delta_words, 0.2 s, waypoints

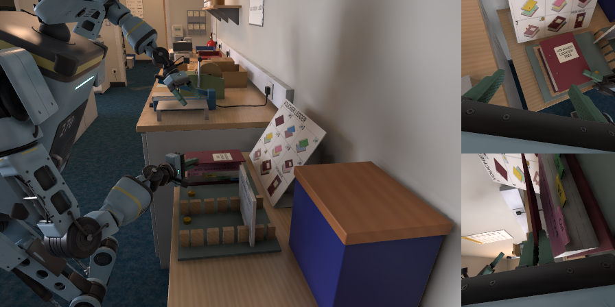R -129 507 1044, 61 8 79, 2 99 -11, 5. L -162 326 1274, 60 76 -25, -38 0 -92, 110. Base. Camera 591, 0 41 91, 100 -1 0

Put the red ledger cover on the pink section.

R down 8 tipaway 0 close 5 L right 0 B500500500
